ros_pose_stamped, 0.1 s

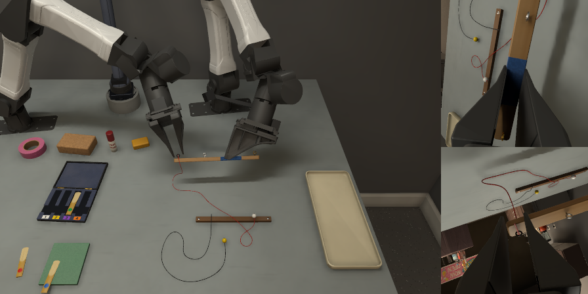R 323 151 78, 76 20 -61, -11 98 19, 20. L 362 269 87, 60 -41 -68, -72 9 -69, 17. Camera 932 160 656, -72 11 -68, 16 99 0
right_pose: {position: {x: 0.3226, y: 0.1515, z: 0.0781}, orientation: {x: -0.010, y: 0.898, z: 0.109, w: 0.427}}
right_gripper: {position: 0.0202}
left_pose: {position: {x: 0.3615, y: 0.2694, z: 0.0868}, orientation: {x: -0.558, y: 0.728, z: -0.378, w: 0.125}}
left_gripper: {position: 0.0170}

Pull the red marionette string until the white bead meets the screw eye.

right_pose: {position: {x: 0.3227, y: 0.1515, z: 0.0783}, orientation: {x: -0.009, y: 0.898, z: 0.109, w: 0.427}}
left_pose: {position: {x: 0.3615, y: 0.2692, z: 0.0868}, orientation: {x: -0.558, y: 0.728, z: -0.378, w: 0.125}}
left_gripper: {position: 0.0070}
